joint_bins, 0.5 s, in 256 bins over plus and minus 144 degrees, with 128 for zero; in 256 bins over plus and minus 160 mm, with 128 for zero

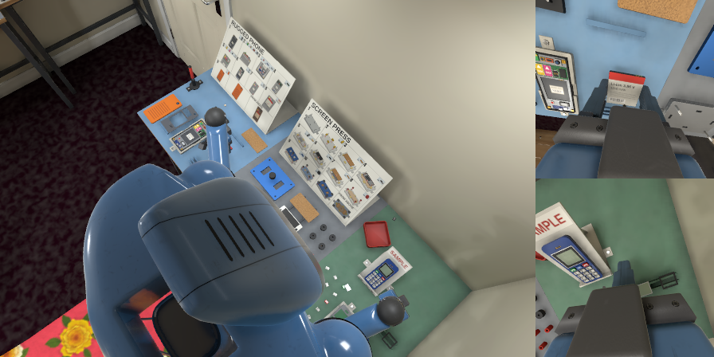R joints 13 -12 133 0 -94 -1, 445 -291 100, 41 -9 -91, -20 -98 1, 0. L joints 58 13 102 2 -113 -57, 334 577 71, 2 2 -100, 1 -100 -2, 57. Torso joints 698. Base. Camera 33 -111 1407, 25 32 -92, 79 -61 0

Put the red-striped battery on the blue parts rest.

128 128 128 128 128 128 1 129 129 120 128 134 126 149 128 128 128 128
